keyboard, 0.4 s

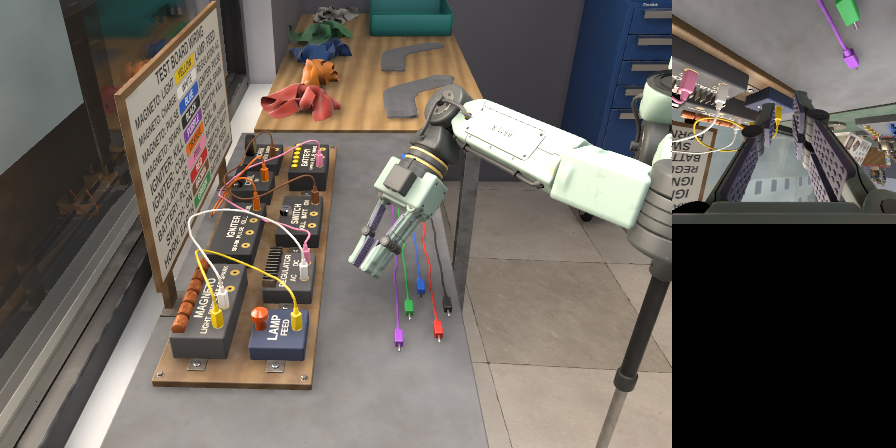R 37 499 716, -54 70 -47, 70 6 -71, 18. Base. Camera 594, -1 52 85, 100 2 0

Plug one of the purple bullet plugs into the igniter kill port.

> d18 f5 s21 i4 q16 l4
